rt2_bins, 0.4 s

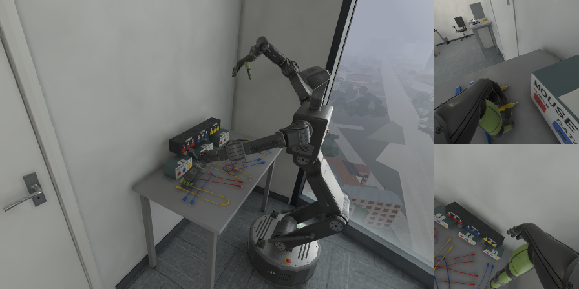R 493 -49 1347, 0 0 -100, 100 0 0, 96, tips 15 -12 123, 21 106 124, 4 106 125, -13 107 122, -28 104 102. L 605 414 755, 41 -1 -91, -2 -100 0, 7, tips 18 -32 106, 18 -63 107, 6 -43 73, -10 -40 65, -22 -39 59. Base. Camera -91 1297 1609, 43 -78 -46, -86 -50 5

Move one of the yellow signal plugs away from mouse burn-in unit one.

0 128 128 128 128 128 128 0 128 128 128 128 128 128 128 128 128 128 128 128 128 128 128 128 129 121 128 128 127 231 128 128 128 128 128 128 128 128 128 128 128 128 128 128 128 128 128 128
